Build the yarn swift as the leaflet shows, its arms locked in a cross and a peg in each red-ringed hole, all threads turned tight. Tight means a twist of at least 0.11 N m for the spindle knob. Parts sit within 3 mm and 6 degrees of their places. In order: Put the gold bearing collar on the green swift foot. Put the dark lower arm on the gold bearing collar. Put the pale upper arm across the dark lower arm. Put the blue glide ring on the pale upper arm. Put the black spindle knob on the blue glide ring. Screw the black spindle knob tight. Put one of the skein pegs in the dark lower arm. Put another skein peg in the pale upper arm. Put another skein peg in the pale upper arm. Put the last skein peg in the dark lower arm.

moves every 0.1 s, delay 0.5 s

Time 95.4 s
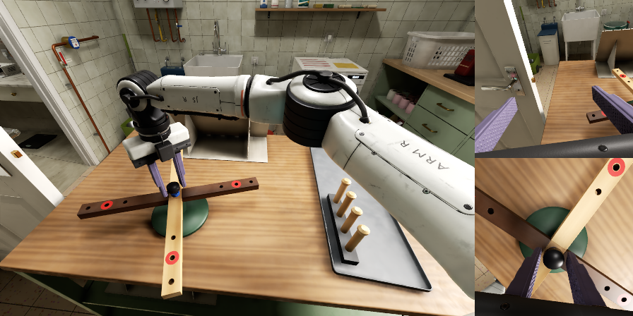C538 R451598334500600500571500570043e522528309 L371544290489542590599500512128e372573183

R500501499499447499500
R500501500500447499500
R500500500500447500500
R500499500500447500500
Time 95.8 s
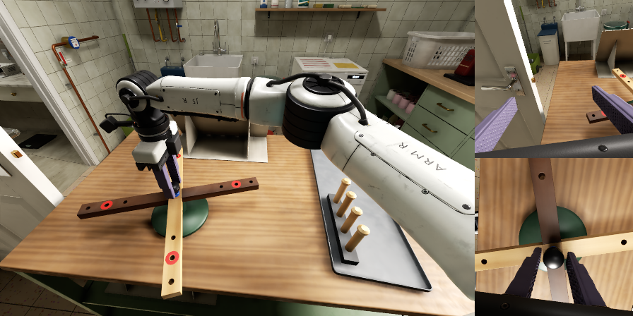C538 R451598334500600501498499600043e522530309 L371544290489542590599500512128e372573182

R501500500500447499500
R501500500500447499500
R500500500499447499500
R500500500499449499500
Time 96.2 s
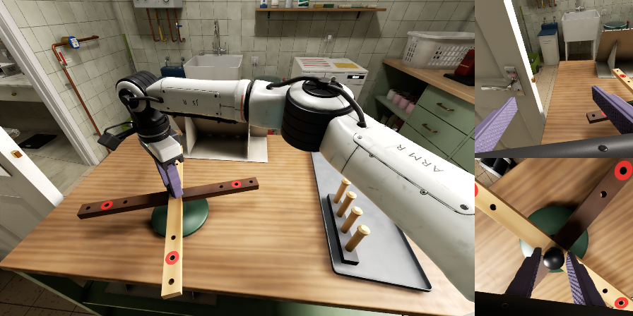C538 R451598333500600500426500567043e522531309 L371544290489542590599500512128e372573183

R500500500500457500500
R500500500500467500500
R500500500500481500500
hold
